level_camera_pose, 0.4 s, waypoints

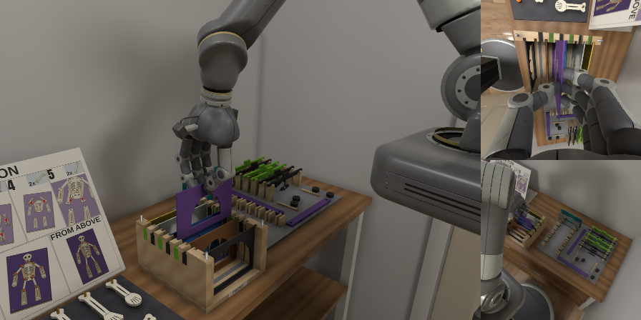R -61 329 755, -11 99 10, -75 -15 65, 0, tips 0 -12 175, 30 9 178, 0 9 178, -30 9 178. Base. Camera 559, 1 35 94, 100 -4 0
R485582439489599510425485565000t500500500i500500500m500500500r500500500 B500500500

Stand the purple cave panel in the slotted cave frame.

R485589438t500513494i500493497m500494498r500493497
